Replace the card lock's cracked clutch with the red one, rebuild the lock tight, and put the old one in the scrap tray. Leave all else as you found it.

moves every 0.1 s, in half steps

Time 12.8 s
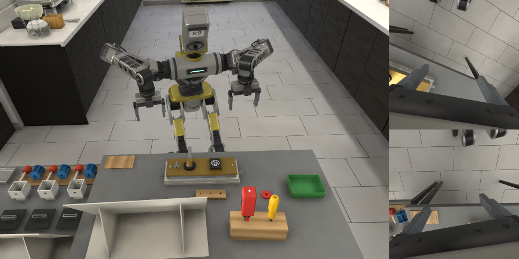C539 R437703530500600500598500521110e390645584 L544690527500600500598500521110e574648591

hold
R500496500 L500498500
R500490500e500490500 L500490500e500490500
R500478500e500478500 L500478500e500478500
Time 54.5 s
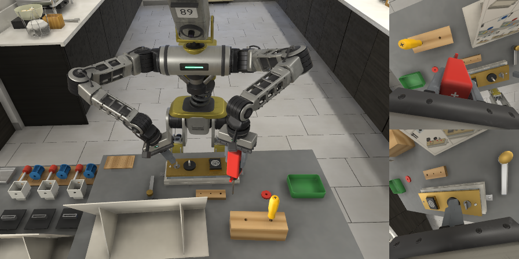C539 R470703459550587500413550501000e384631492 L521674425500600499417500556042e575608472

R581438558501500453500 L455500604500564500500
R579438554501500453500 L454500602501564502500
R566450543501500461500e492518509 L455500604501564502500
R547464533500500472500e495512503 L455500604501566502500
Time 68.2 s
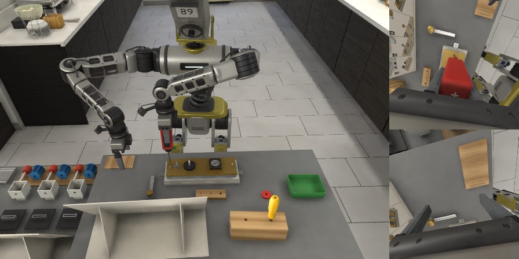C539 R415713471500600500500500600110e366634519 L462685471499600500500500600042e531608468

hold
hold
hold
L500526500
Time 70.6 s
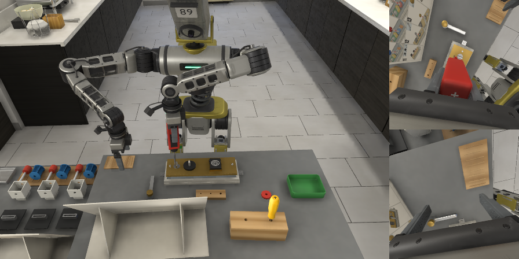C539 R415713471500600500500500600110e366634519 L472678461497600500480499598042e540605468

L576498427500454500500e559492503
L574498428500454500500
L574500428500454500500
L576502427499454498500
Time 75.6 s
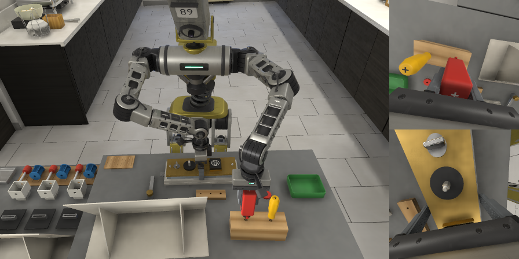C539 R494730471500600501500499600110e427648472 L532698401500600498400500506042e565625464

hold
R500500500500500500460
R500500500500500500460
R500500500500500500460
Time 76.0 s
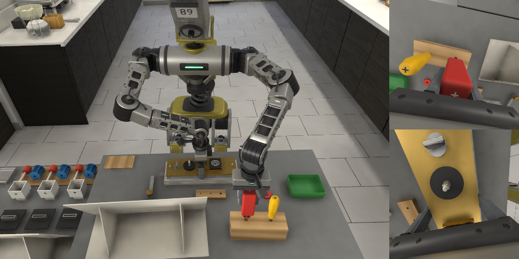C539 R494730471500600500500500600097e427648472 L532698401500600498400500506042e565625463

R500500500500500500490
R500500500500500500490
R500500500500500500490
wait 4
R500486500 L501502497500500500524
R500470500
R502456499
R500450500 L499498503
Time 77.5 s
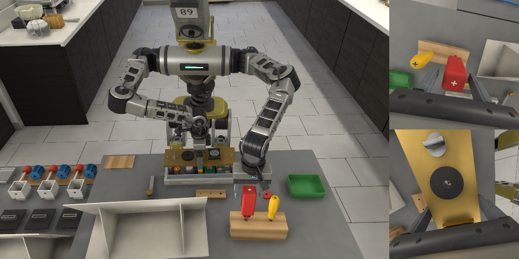C539 R492715471500600500500500600097e423638472 L532688401500600498400500506066e565620465

R430482498 L477432529500518500500
R418496498 L456472557500536500484
R416504497 L447506574500546500500
R416504497 L442524581502550499500
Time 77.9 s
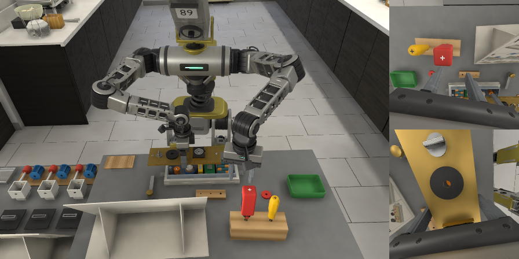C539 R475713471501600500500500600097e406636477 L524680411500600498404500528050e569613468

R416504497e428492536 L439534583502552499500
R415504500e429486540 L438534581502552499500
R415502500 L439532583503552501500
R416504497 L439534583501552502500
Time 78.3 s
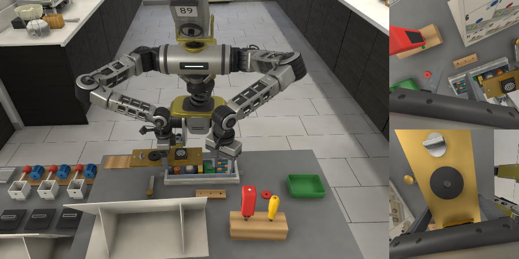C539 R456715471501600500500500600097e390634486 L511687430500600499423501563050e569612468

R416504497 L439536583500550500500
R416502497 L439532583502550499500
R414502498498500501500 L439532583502552499500
R417502499 L441534582503552501500
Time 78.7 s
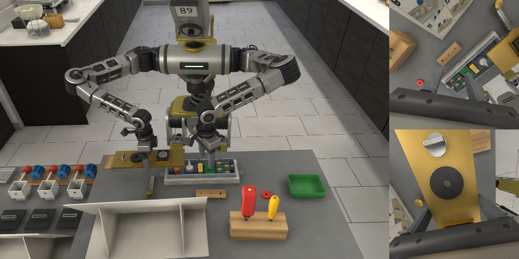C539 R438716471501600500500500600097e377635500 L498694448500600499453501588050e563613466

R421502499 L441534582503552501500e446508489
R425502497e468496553 L441534579500550500500e439508491
R440502500 L446548572500544500500
R462498498 L454562561500538500500
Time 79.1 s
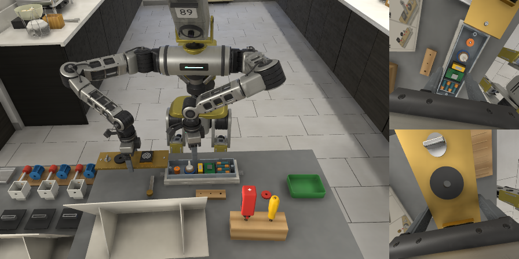C539 R422717471501600500500500600097e369634512 L486703465500600500488500599050e550616463

R481498499 L472566539500524500500
L489556518501510502500
L498532505
L500512500
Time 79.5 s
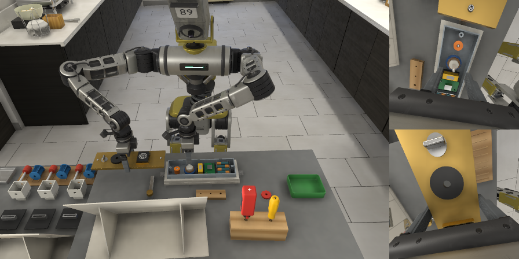C539 R419717471500600500500500600097e368634514 L482715471500600500500500600050e544623462

L500500500500500500500
hold
hold
hold
L501520497500498500500
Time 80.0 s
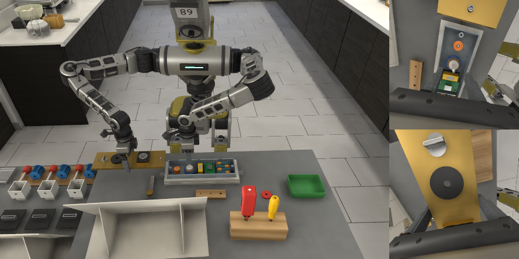C539 R419717471500600500500500600097e368634514 L482715471500600500500500600050e544623462

L501542497500496500500
L500558500500496500500
L500562500
L502550499
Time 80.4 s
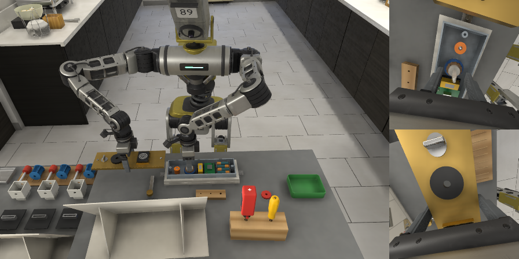C539 R419717471500600500500500600097e368634514 L482726471500600500498500600050e541631461

L500534500
L500516500
L500504500
hold
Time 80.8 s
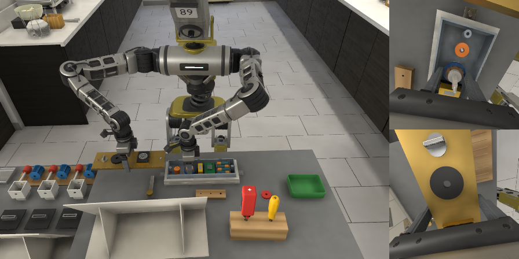C539 R419717471500600500500500600097e368634514 L482731470500600500498500600050e540634461

L501500502500500500460
L501500502500500500460
L500500500500500500461
hold
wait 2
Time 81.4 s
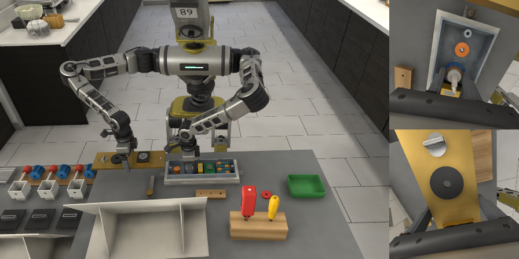C539 R419717471500600500500500600097e368634514 L482731471500600500498500600038e540634461

L500478500e503478501
L500456500
L500444500
L502440499
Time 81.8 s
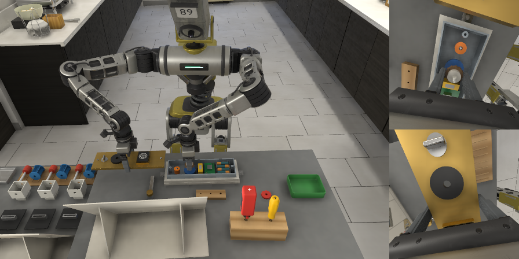C539 R419717471500600500500500600097e368634514 L482723471500600500498500600038e542628461

L507436501
L521440500
L556464498
L592492496
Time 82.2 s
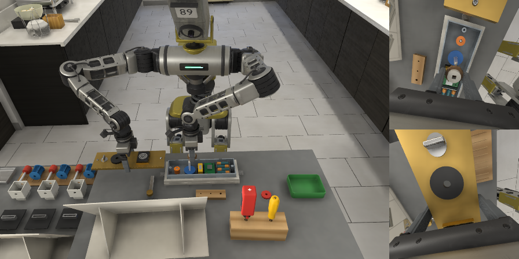C539 R419717471500600500500500600097e368634514 L488711470500600500498500600038e550620462

L607510494e595488517
L610514495500502500500e594490525
L608514496e606508532
L608514496e619538543
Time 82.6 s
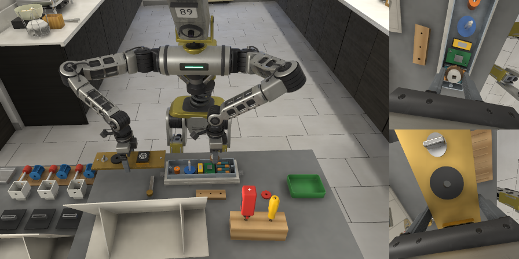C539 R419717471500600500500500600097e368634514 L511714468499600500499500600038e573620467

L610514495e625554558
L610514495499502498500e614552571
L610514495e606546585
L607518494e590542589
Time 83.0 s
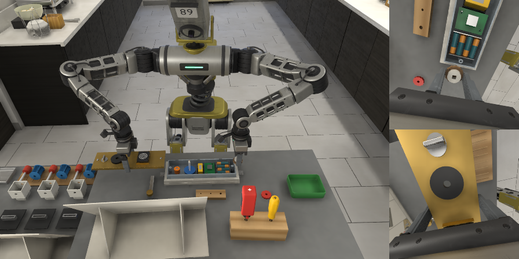C539 R419717471500600500500500600097e368635514 L535717467500600500500500600038e599631482

L601532496e571538584
L589550495502502499500e545530559
L558572497e516534528
L525582500e496538498
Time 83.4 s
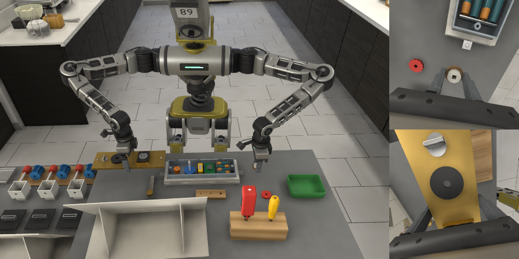C539 R419717471500600500500500600097e368634514 L554727466500600501501499600038e610638495

L507566501e490530487
L502540499
L499518498
hold
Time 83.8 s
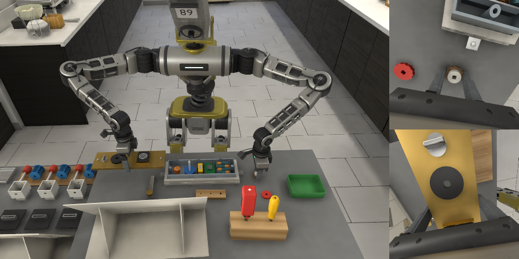C539 R419717471500600500500500600097e368635514 L555738465500600501501499600038e608643493

hold
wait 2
L501500502500500500512
hold
hold
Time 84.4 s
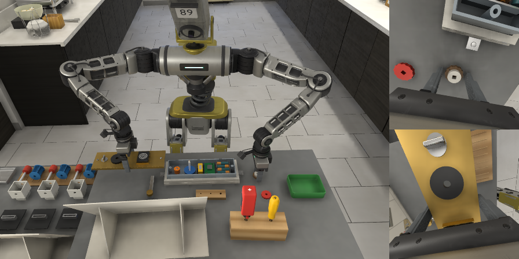C539 R419717471500600500500500600097e368635514 L555738465500600500501500600050e608643493

hold
L500496500
L500474500
L501452493
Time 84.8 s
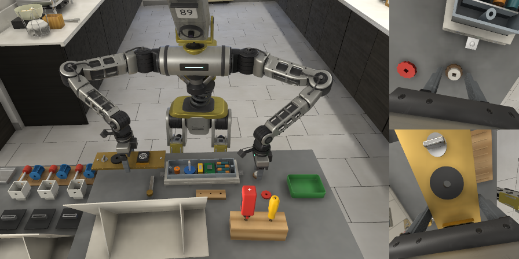C539 R419717471500600500500500600097e368635514 L555734465500600500501500600050e609642494

L506450467
L512462436500500500504
L516486410
L517506401
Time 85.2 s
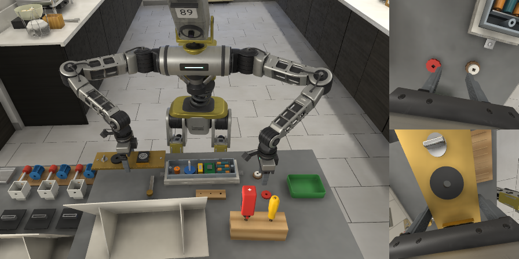C539 R419717471500600500500500600097e368635514 L557728450500600501501499600054e607639492

L513512414
L510510437
L506506467497502499500
hold
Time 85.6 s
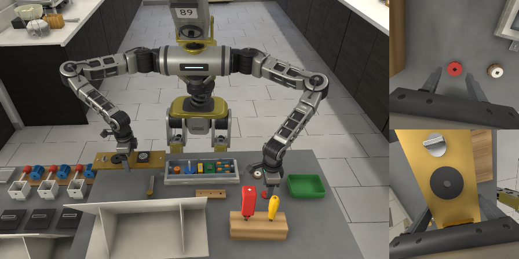C539 R419717471500600500500500600097e368635514 L559730438500600500502500600054e602641485

hold
hold
L503516501500512500500e494502494
L504532502500524500500e493504492
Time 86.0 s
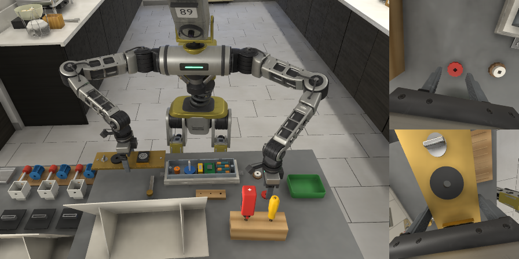C539 R419717471500600500500500600097e368634514 L559732438500600500508500600054e602641485

L502538503500520500500
L499532503
L501518502500502500500
hold
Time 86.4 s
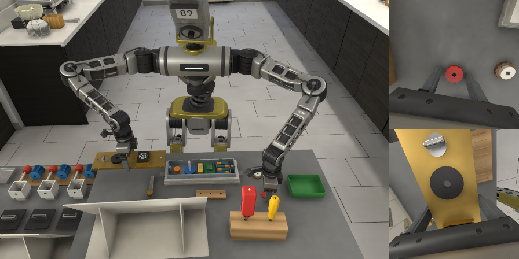C539 R419717471500600500500500600097e368635514 L559738439500600500514500599054e600643483

hold
L500498500500500500460
L500500500500500500460
L500500500500500500460
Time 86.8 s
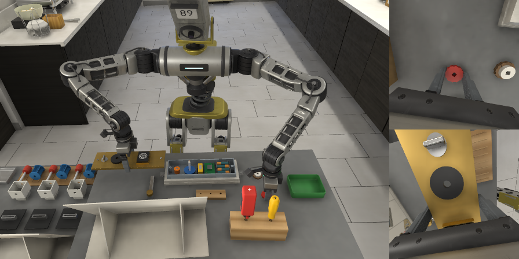C539 R419717471500600500500500600097e368635514 L559738439500600500514500599038e600643483

L500500500500500500490
L500500500500500500490
L500500500500500500490
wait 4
L498474501
L494448501500498500500
L471432502500492500500
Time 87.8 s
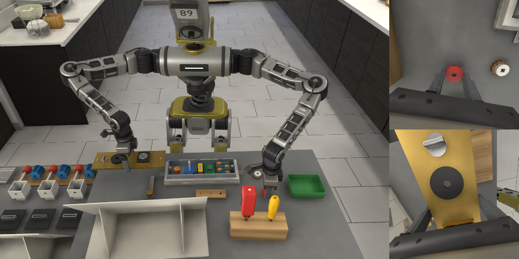C539 R419717471500600500500500600097e368635514 L558732439500600500514500599038e601641484

L446432506500486500500
L419450507500480500500
L401476512500476500500
L395488518500474500500e445496451
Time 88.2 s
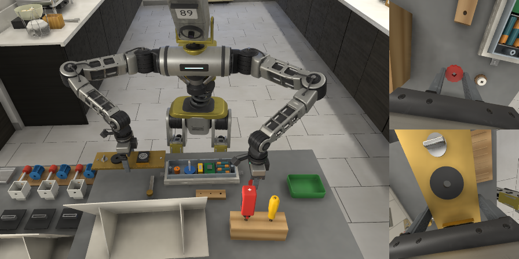C539 R419717471500600500500500600097e368635514 L542721441500600500500500600038e596638479

L395490525500474500500e444494454
L395488530501472502500e441500457
L398488535501472502500e438500459
L403488539500472500500
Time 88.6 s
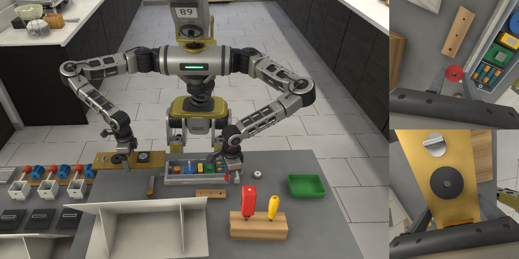C539 R419717471500600500500500600097e368634514 L519719448500600500479500598038e583637470

R500496500 L403488544500472500500
L404488550500472500500
L406488553500472500500
L408488557499474503500
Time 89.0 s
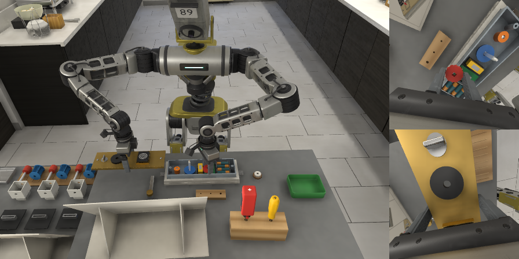C539 R419717471500600500500500600097e368634514 L498716459501600500459500591038e566638463

L415488557501474502500
L429490549500478500500
L447494537500484500500
L472496520
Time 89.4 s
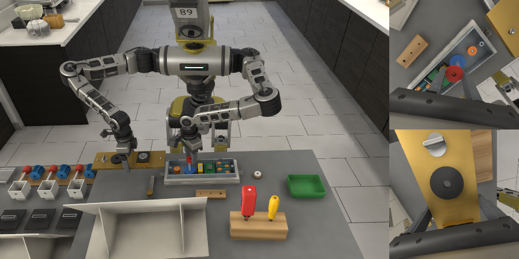C539 R419717471500600500500500600097e368634514 L483714470501600500445500584038e552639461

hold
L501500502500498500500
L502500499
hold
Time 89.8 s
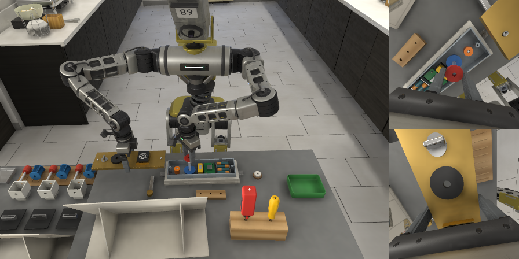C539 R419717471500600500500500600097e368635514 L482714471500600500444500583038e550639461

L502502499
L500512500
L500524500500498500500
L499528503e496510500
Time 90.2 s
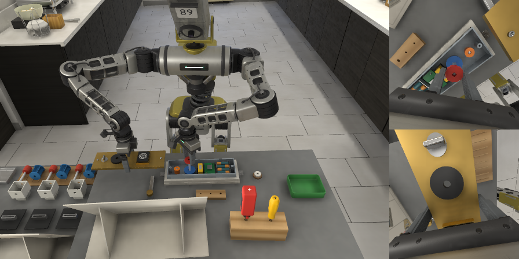C539 R419717471500600500500500600097e368635514 L482718471501600500443500582038e550641461

L501524502e496506500
L500514500
hold
hold
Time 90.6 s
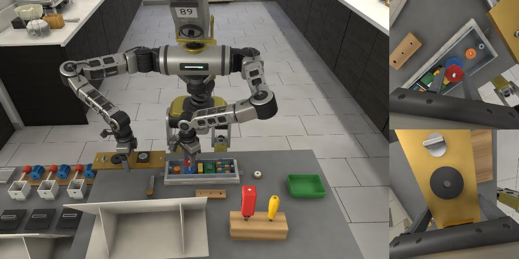C539 R419717471500600500500500600097e368634514 L482720471500600500443500582038e549642461

L500514500
L500530500
L500538500
L500538500
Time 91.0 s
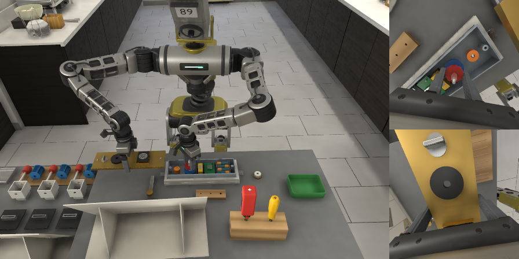C539 R419717471500600500500500600097e368634514 L482727471501600500443500582038e548645461

L501530502
L502522499
L500512500
hold
hold
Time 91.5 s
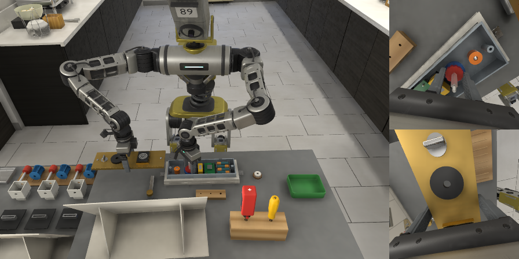C539 R419717471500600500500500600097e368634514 L482730471501600500443500582038e548648461

L500502500500500500510
L500502500500500500509
hold
hold
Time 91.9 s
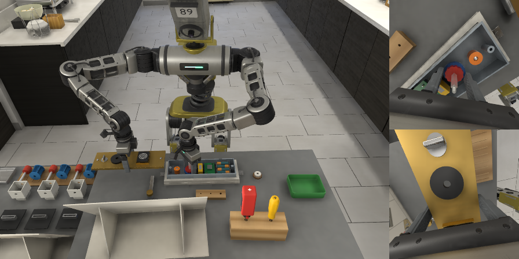C539 R419717471500600500500500600097e368634514 L482731471501600500443500582047e548648461

L500484500
L500460500
L503434501
L510412501500502500500
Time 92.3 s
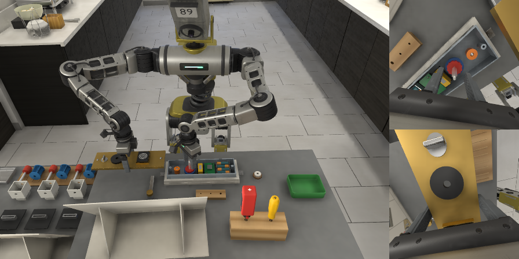C539 R419717471500600500500500600097e368634514 L482720471500600500443500582047e549644461

L536422498500508500493
L576462496500518500500
L603494495500524500500
L610506495500526500500e605484530
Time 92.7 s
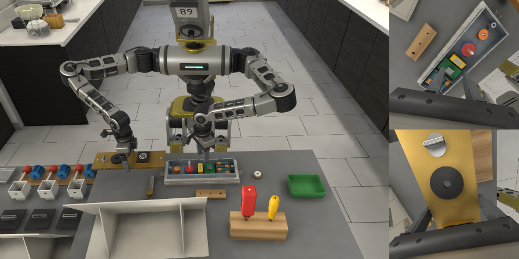C539 R419717471500600500500500600097e368634514 L500713469500600500455500589040e565636463

L608508496502526499500
L608508496502526499500
L610508495500526500500
L609506493500526500500
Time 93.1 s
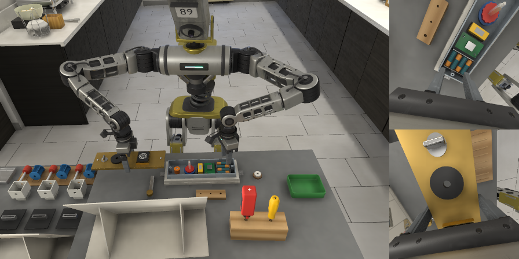C539 R419717471500600500500500600097e368634514 L523714468499600500474500596040e588634473

L609508493501526497500
L610508495499528498500e579494582
L605518495500526500500e566496580
L597534496500524500500e549512571
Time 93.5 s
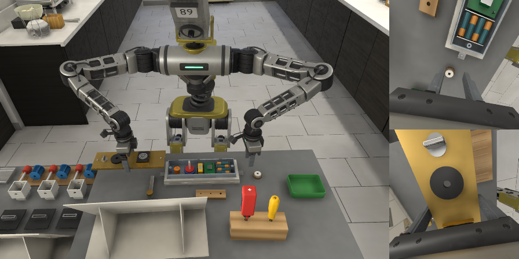C539 R419717471500600500500500600097e368634514 L547717466499600500493500600040e606634490

L574550497501518497500
L540556498502510499500
L515544498500504500500e499524503
Le501516502
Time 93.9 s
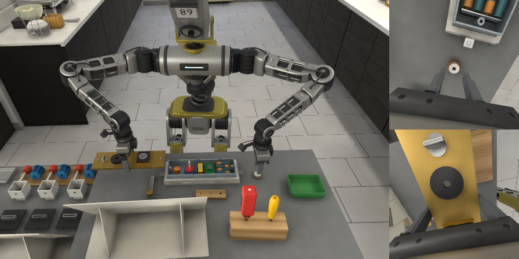C539 R419717470500600500500500600097e368634514 L555728465500600501500499600040e610638496

L501504502
hold
hold
L500518500500502500500
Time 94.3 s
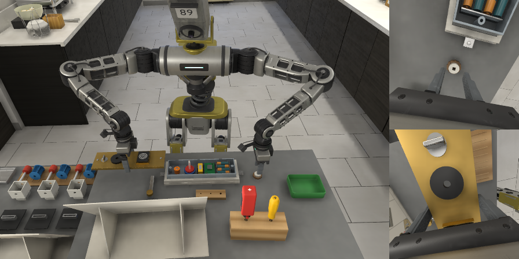C539 R419717471500600500500500600097e368635514 L555728465500600500500500600040e611639496

L502534499
L502538499
L500530500
L500518500
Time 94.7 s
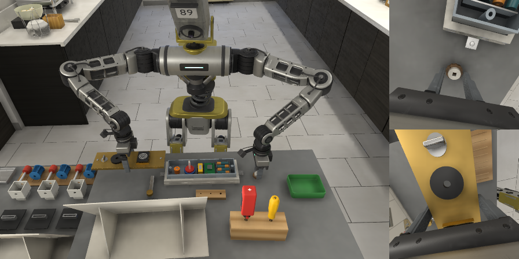C539 R419717471500600500500500600097e368635514 L555735465500600500501500600040e609642494

hold
hold
L500498500500500500460
hold
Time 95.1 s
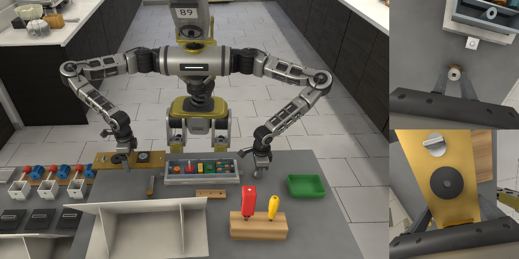C539 R419717471500600500500500600097e368635514 L555736465500600500501500600027e609642494

L500500500
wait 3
L500474500
L493446499
L467428503
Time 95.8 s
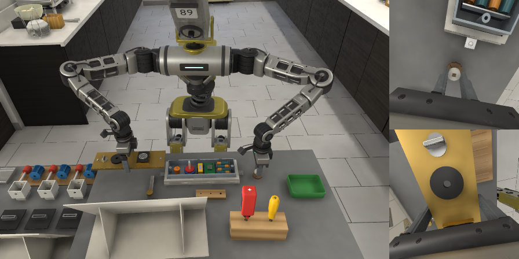C539 R419717471500600500500500600097e368635514 L554730465500600500501500600026e610640495

L438428505500498500500
L412448504500496500500
L396470504500496500500e435490417
L391480507500496500500e421492414
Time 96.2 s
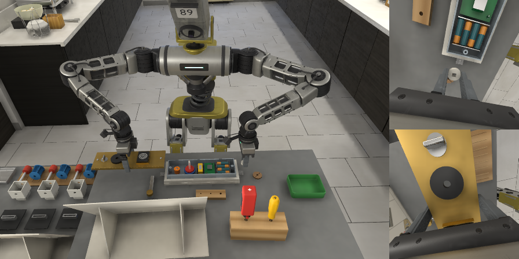C539 R419717471500600500500500600097e368634514 L536718467500600500499500600026e601637484

L390482505500496500500
L389482508501496502500
L388480506501496502500
L390480505500496500500
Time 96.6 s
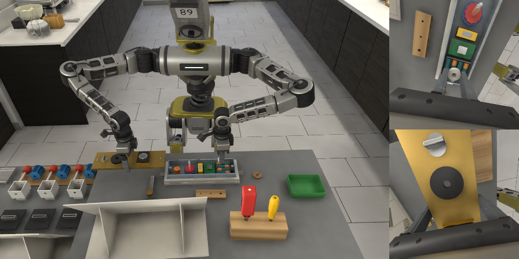C539 R419717471500600500500500600097e368635514 L512714468500600500496500600026e581637469

L390482505498496501500e396496455
L391482507499496503500
L396486506501496502500
L422506505
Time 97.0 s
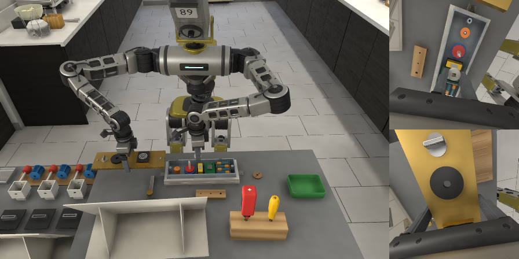C539 R419717471500600500500500600097e368634514 L488710470500600501492499600026e558637461

L451524503498498501500
L479520500
L496508500
hold
